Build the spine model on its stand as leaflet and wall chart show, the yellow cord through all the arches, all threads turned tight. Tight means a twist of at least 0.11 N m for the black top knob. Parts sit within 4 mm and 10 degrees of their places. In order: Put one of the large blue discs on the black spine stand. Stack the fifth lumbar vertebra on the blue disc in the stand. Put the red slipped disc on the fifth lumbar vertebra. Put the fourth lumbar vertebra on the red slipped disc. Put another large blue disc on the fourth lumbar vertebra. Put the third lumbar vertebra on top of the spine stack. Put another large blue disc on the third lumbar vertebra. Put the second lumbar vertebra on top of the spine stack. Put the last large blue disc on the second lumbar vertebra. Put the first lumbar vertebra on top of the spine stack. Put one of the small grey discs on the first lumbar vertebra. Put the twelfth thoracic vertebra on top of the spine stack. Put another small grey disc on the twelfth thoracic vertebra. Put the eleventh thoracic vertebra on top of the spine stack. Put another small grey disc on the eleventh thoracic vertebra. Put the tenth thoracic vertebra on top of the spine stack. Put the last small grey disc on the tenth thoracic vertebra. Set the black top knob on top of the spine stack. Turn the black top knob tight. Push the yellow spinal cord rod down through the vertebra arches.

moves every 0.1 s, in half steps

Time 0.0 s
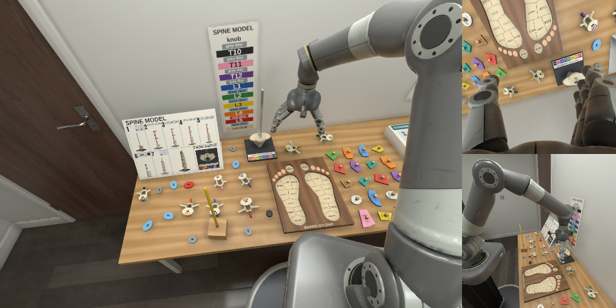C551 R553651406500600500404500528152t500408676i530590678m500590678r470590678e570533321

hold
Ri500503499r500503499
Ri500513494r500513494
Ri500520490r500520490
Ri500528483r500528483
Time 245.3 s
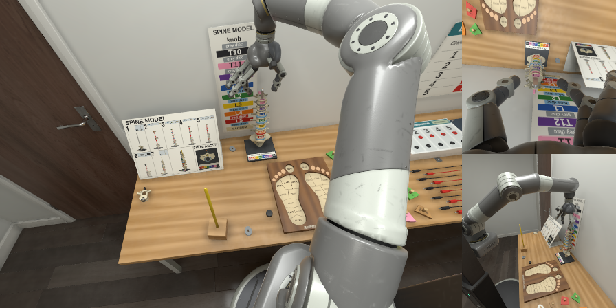C551 R518617425498600501401498483072t500451676i530624658m500547678r470624657e556543333

R486510411498476500500t500500499
R483546399498470502500
R480570394498468502500
R476582394498468502500e549496466
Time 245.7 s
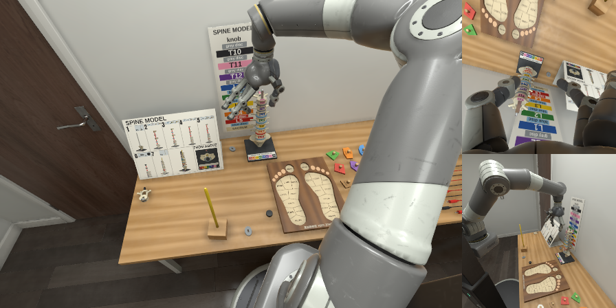C551 R515623407498600500406498466072t500451676i530624657m500546678r470624657e567535322

R472584397496466503500e543506479
R469584400496464503500e534510487
R465584400496460503500e525514494
R465584402497460505500e520518501
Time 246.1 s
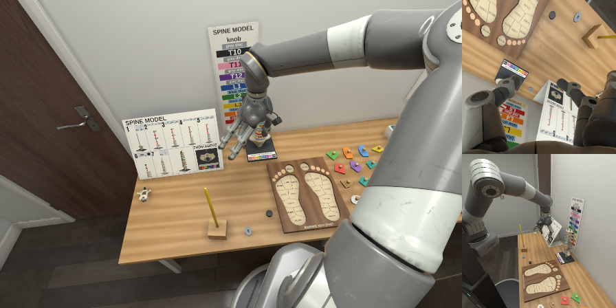C551 R509641384497600498419496442072t500451675i530624657m500546678r470624657e574536318

R469584402497460505500e517520507
R479586400496462503500e516524510
R487584399498462502500e514526510
R490580394496462503500e512524510
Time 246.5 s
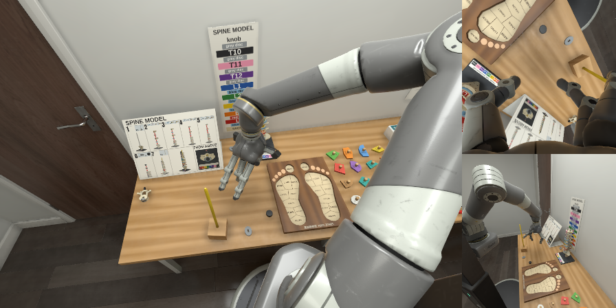C551 R503663359497600495443494418072t500451675i530624657m500546678r470624657e577541320

R491576388496462503500e506524515
R491572386494462503500e499524520
R489568386494460503500e490526528
R489564390494462503500e481530533
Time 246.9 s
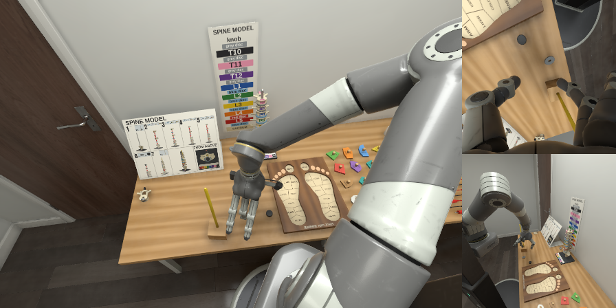C551 R501677338497600491466491406072t500451675i530624657m500546678r470624657e576546325

R488560397494464501500e472534539
R491554414496470501500e470536539
R492544434496478501500e471534535
R496532458496486501500e480528527
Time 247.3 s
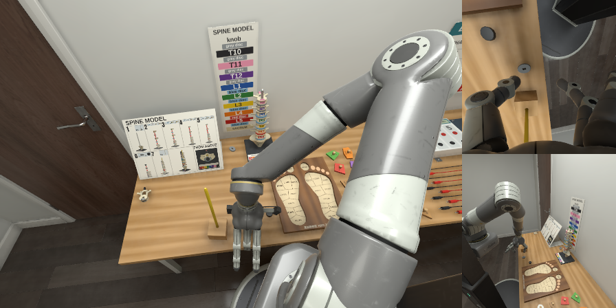C551 R498691315499599487493487401072t500451675i530624657m500546678r470624657e570554333

R499522478
R501512492500498500500
R500504498
hold
